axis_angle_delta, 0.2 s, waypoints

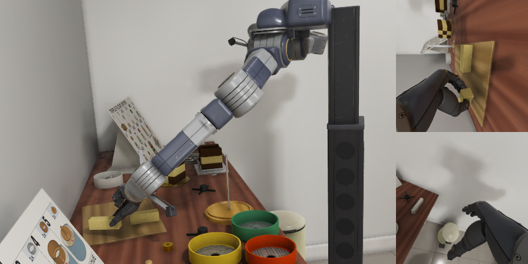R 319 -404 347, 12 5 -99, 29 -96 -1, 96, tips 15 -12 123, 21 106 124, 4 106 125, -13 107 122, -28 104 102. L 478 526 53, 69 16 -70, -23 97 0, 23, tips 15 -26 124, 23 -65 125, 7 -65 125, -10 -40 61, -22 -40 55. Base. Camera -161 1474 515, 36 -91 -20, -93 -35 -7

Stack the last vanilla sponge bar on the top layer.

right position: 0.0 0.0 0.0; thumb: 0.0 0.0 0.0
left position: 0.1 -3.6 2.6; rotation: -0.07 0.17 0.98 3.1; gripper: 0.8; thumb: 0.0 -0.6 -0.1; index: 0.0 0.3 -0.1; middle: 0.0 0.3 -0.1; ring: 0.0 -0.1 -0.1; little: 0.0 0.0 -0.1
base: 0.0 0.0 0.0
